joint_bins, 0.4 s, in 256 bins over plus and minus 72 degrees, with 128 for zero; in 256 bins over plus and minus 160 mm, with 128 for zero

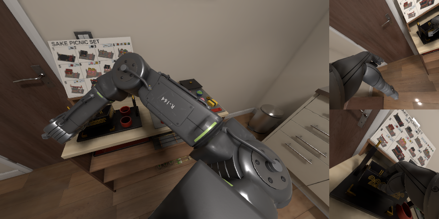R joints 109 0 -129 83 58 -76 124, 630 -18 915, 32 -12 -94, 82 -47 34, 3, tips 13 31 104, 20 47 105, 5 47 105, -9 36 47, -18 35 43. L joints 8 116 20 115 106 -71 33, 429 342 1162, 0 0 -100, -100 0 0, 81, tips 13 10 103, 18 -89 104, 3 -90 105, -11 -90 102, -24 -88 86. Torso joints 655. Base. Head -42 43. Camera 115 -54 1331, 54 -50 -68, -67 -74 0

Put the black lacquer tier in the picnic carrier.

127 127 126 128 127 131 130 0 128 128 128 128 128 128 128 128 128 128 128 128 128 128 128 127 128 128 127 128 128 128 255 128 128 128 128 128 128 128 128 128 128 128 128 128 128 128 127 128 128 128 128 128
